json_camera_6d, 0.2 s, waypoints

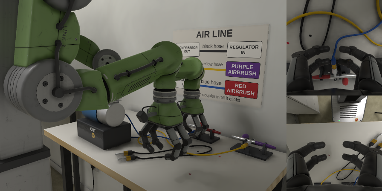R 56 160 639, 0 98 19, -69 -14 71, 39, tips 18 -28 131, 18 28 130, -18 28 131, -18 -28 130. L 181 154 914, 1 98 20, -62 -15 77, 20, tips 19 18 131, 18 -18 131, -18 -18 131, -18 18 131. Base. Camera 362, 0 -98 -20
{"right": {"position": [0.056, 0.160, 0.639], "rotation": [-0.719, 0.138, -0.681, -0.695, -0.137, 0.706], "gripper": 0.039, "thumb": [0.018, -0.028, 0.131], "index": [0.018, 0.028, 0.130], "middle": [-0.018, 0.028, 0.131], "ring": [-0.018, -0.028, 0.130]}, "left": {"position": [0.181, 0.154, 0.914], "rotation": [-0.787, 0.131, -0.603, -0.617, -0.152, 0.772], "gripper": 0.020, "thumb": [0.019, 0.018, 0.131], "index": [0.018, -0.018, 0.131], "middle": [-0.018, -0.018, 0.131], "ring": [-0.018, 0.018, 0.131]}, "base": [0.000, 0.000, 0.000]}

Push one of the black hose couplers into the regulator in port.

{"right": {"position": [0.056, 0.160, 0.639], "rotation": [-0.719, 0.138, -0.681, -0.695, -0.138, 0.706], "gripper": 0.039, "thumb": [0.018, -0.027, 0.131], "index": [0.018, 0.027, 0.130], "middle": [-0.018, 0.027, 0.130], "ring": [-0.018, -0.027, 0.130]}, "left": {"position": [0.179, 0.133, 0.911], "rotation": [-0.787, 0.123, -0.605, -0.617, -0.158, 0.771], "gripper": 0.020, "thumb": [0.018, 0.018, 0.131], "index": [0.018, -0.018, 0.130], "middle": [-0.018, -0.018, 0.131], "ring": [-0.018, 0.018, 0.131]}, "base": [0.000, 0.000, 0.000]}
